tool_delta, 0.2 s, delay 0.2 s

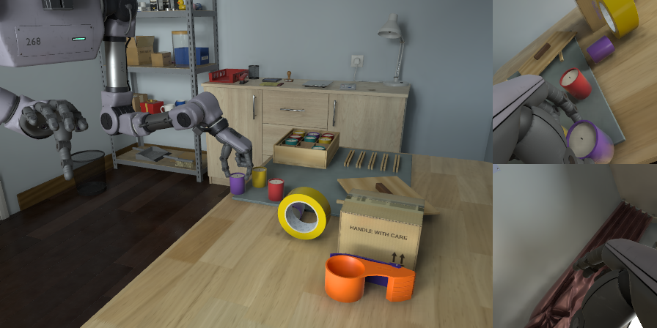R -293 200 623, 49 53 -69, 40 -84 -36, 96, tips 15 -12 123, 26 105 124, 5 106 125, -16 106 122, -40 102 103. L -30 432 1087, 0 100 0, -97 0 25, 28, tips 15 -16 124, 23 -74 126, 5 -43 74, -11 -40 66, -27 -38 59. Base. Camera 496, -1 35 94, 100 2 0

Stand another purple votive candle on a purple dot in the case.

R500500500 L500500483500500500482t502478496i499519495m500500495r500499495l500500497
